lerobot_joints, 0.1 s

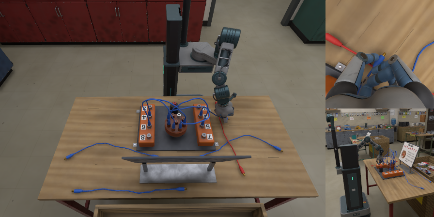R joints 46 63 43 97 -26 47 6, 160 -508 34, 33 5 -94, -11 -99 -8, 10, tips 0 -16 160, -15 0 130, 0 13 156, 23 0 97. Torso joints 569. Base. Camera -252 -1186 990, 1 62 -78, 100 -2 0
{"j1.pos": 45.5, "j2.pos": 63.3, "j3.pos": 42.7, "j4.pos": 96.8, "j5.pos": -25.8, "j6.pos": 46.6, "j7.pos": 6.0, "grip.pos": 6, "thumb_x.pos": 0.0, "thumb_y.pos": -16.4, "thumb_z.pos": 159.9, "index_x.pos": -14.8, "index_y.pos": 0.0, "index_z.pos": 129.6, "middle_x.pos": 0.0, "middle_y.pos": 12.8, "middle_z.pos": 156.2, "ring_x.pos": 22.7, "ring_y.pos": 0.0, "ring_z.pos": 97.0, "t1.pos": 569.4, "forward.pos": 0.0, "left.pos": 0.0, "turn_left.pos": 0.0}

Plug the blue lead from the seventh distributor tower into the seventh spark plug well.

{"j1.pos": 42.8, "j2.pos": 58.5, "j3.pos": 40.1, "j4.pos": 92.4, "j5.pos": -11.8, "j6.pos": 51.8, "j7.pos": 1.7, "grip.pos": 0, "thumb_x.pos": 0.0, "thumb_y.pos": -0.7, "thumb_z.pos": 152.6, "index_x.pos": -17.2, "index_y.pos": 0.0, "index_z.pos": 127.1, "middle_x.pos": 0.0, "middle_y.pos": -6.3, "middle_z.pos": 145.1, "ring_x.pos": 23.5, "ring_y.pos": 0.0, "ring_z.pos": 99.4, "t1.pos": 569.3, "forward.pos": 0.1, "left.pos": 0.0, "turn_left.pos": 0.0}
